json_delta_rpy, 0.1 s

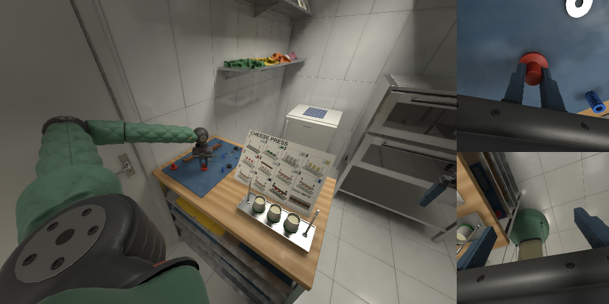R 670 -213 1200, 0 0 -100, 0 -100 0, 110. L 566 664 940, 0 0 -100, 72 -69 0, 21. Base. Head 42 34. Camera 127 62 1542, 61 55 -57, 67 -74 0

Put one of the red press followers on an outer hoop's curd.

{"right": {"position": {"x": 0.3, "y": 0.1, "z": -0.2}}, "left": {"position": {"x": 0.8, "y": -0.6, "z": 14.9}, "grip": 0.16}}
